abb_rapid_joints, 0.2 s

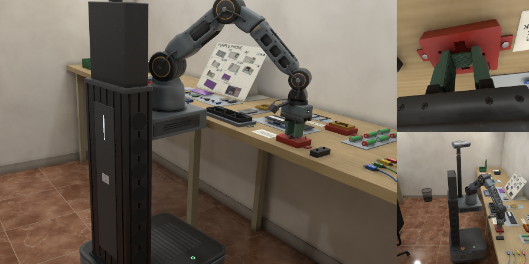R joints 67 41 94 0 45 -59, 257 -457 39, 0 0 -100, 13 99 0, 26. Torso joints 463. Base. Camera -894 -1142 422, 67 68 -29, 72 -69 4
MoveAbsJ [66.7,41.2,93.8,0.2,44.7,-59.2], vmax, fine, tool0;
g_MoveTo 26.5;
Set_torso [463.4];
Set_base [0.0,0.0,0.0];

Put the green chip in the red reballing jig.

MoveAbsJ [66.6,42.2,93.3,0.1,44.6,-59.0], vmax, fine, tool0;
g_MoveTo 24.0;
